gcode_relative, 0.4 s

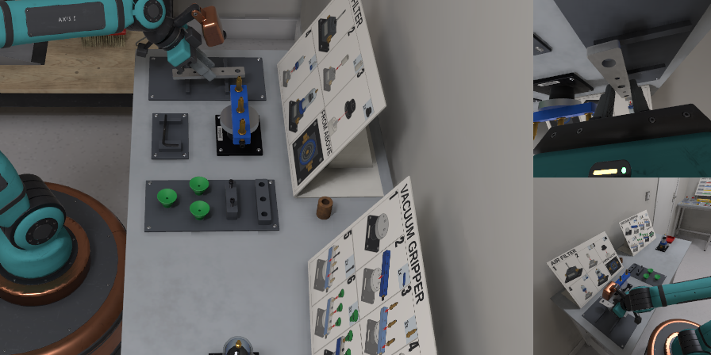R 488 165 61, 66 0 -76, 0 100 0, 27. Camera 343 -1339 1370, 13 66 -74, 99 -12 7

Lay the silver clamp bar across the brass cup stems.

G91 G1 X9.1 Y-23.0 Z57.1 A0.1 B0.2 C13.3 S0.1
